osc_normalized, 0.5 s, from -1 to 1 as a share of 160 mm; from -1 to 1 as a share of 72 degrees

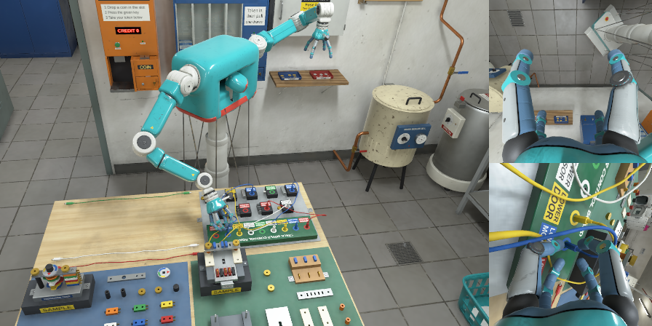R 439 -483 62, 70 -18 -69, 29 -81 50, 32, tips 0 -22 123, 23 0 123, 0 23 124, -23 0 123. L 328 425 533, 0 0 -100, 0 -100 0, 126, tips 0 73 123, 73 0 123, 0 -73 123, -73 0 123. Base. Camera 1132 -1393 1267, -45 66 -60, 81 59 4

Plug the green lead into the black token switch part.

[-0.383, 0.150, 0.479, 0.175, 0.054, -0.161, 0.52, 0.000, 0.011, 0.001, -0.006, 0.000, 0.000, 0.000, 0.000, 0.000, 0.026, 0.000, -0.001, 0.000, 0.000, 0.000, 0.000, 0.000, 0.000, -1.00, 0.000, 0.000, 0.000, 0.000, 0.000, 0.000, 0.000, 0.000, 0.000, 0.000, 0.000, 0.000, 0.000, 0.000, 0.000]
